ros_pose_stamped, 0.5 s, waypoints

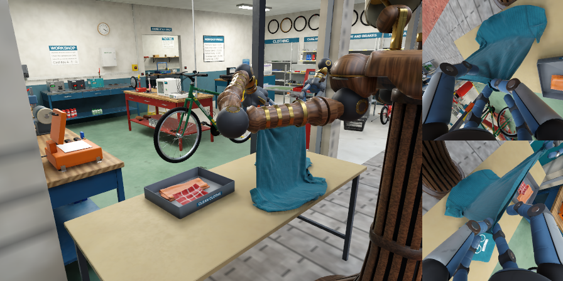R 542 -246 478, 6 58 -81, 100 -2 6, 0, tips 0 -10 182, 55 0 179, 2 7 183, -55 0 178. L 540 162 475, 6 -58 -81, -40 73 -55, 0, tips 0 8 179, 55 0 179, 0 -12 179, -54 0 179. Base. Camera -354 1295 789, 72 -63 -29, -66 -75 -3
right_pose: {position: {x: 0.5418, y: -0.2460, z: 0.4783}, orientation: {x: -0.672, y: -0.674, z: -0.237, w: 0.194}}
right_gripper: {position: 0.0000}
right_thumb: {thumb_x: 0.0000, thumb_y: -0.0104, thumb_z: 0.1816}
right_index: {index_x: 0.0550, index_y: 0.0000, index_z: 0.1793}
right_middle: {middle_x: 0.0019, middle_y: 0.0075, middle_z: 0.1827}
right_ring: {ring_x: -0.0549, ring_y: 0.0001, ring_z: 0.1784}
left_pose: {position: {x: 0.5400, y: 0.1619, z: 0.4754}, orientation: {x: 0.205, y: -0.929, z: 0.305, w: 0.036}}
left_gripper: {position: 0.0001}
left_thumb: {thumb_x: 0.0000, thumb_y: 0.0077, thumb_z: 0.1786}
left_index: {index_x: 0.0547, index_y: 0.0000, index_z: 0.1790}
left_middle: {middle_x: -0.0003, middle_y: -0.0121, middle_z: 0.1791}
left_ring: {ring_x: -0.0544, ring_y: 0.0002, ring_z: 0.1789}
base: {forward: 0.0000, left: 0.0000, turn_left: 0.000}

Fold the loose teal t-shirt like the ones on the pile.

right_pose: {position: {x: 0.6092, y: -0.2465, z: 0.4184}, orientation: {x: -0.680, y: -0.678, z: -0.237, w: 0.147}}
right_thumb: {thumb_x: 0.0000, thumb_y: 0.0255, thumb_z: 0.1550}
right_index: {index_x: 0.0547, index_y: 0.0000, index_z: 0.1793}
right_middle: {middle_x: 0.0003, middle_y: -0.0442, middle_z: 0.1417}
right_ring: {ring_x: -0.0552, ring_y: 0.0000, ring_z: 0.1784}
left_pose: {position: {x: 0.6084, y: 0.1617, z: 0.4150}, orientation: {x: 0.209, y: -0.938, z: 0.278, w: -0.003}}
left_gripper: {position: 0.0005}
left_thumb: {thumb_x: 0.0000, thumb_y: -0.0210, thumb_z: 0.1566}
left_index: {index_x: 0.0553, index_y: 0.0000, index_z: 0.1795}
left_middle: {middle_x: 0.0002, middle_y: 0.0291, middle_z: 0.1451}
left_ring: {ring_x: -0.0554, ring_y: 0.0003, ring_z: 0.1796}
